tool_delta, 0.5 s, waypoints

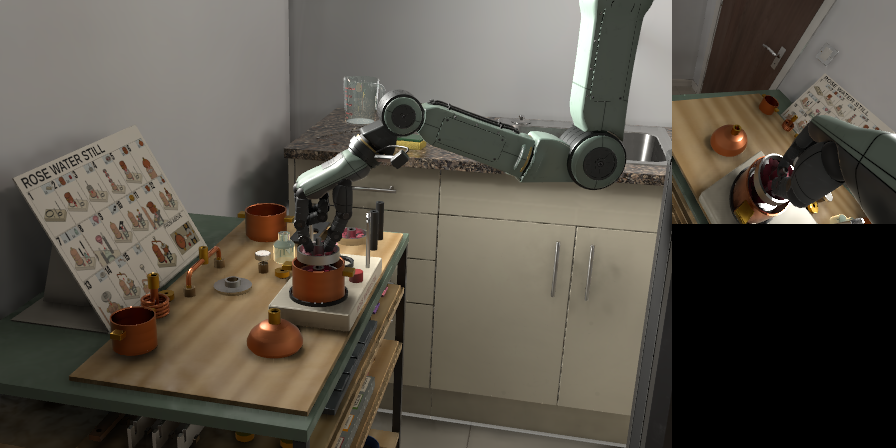R -26 502 1323, -7 100 -2, -99 -7 -9, 3, tips 20 42 149, 21 73 150, 9 54 76, -14 51 67. Base. Camera 1504, 0 33 94, 100 -1 0

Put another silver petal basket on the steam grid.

R500498519500500500497t502519494i503482494m500500500r500500500 B500500500
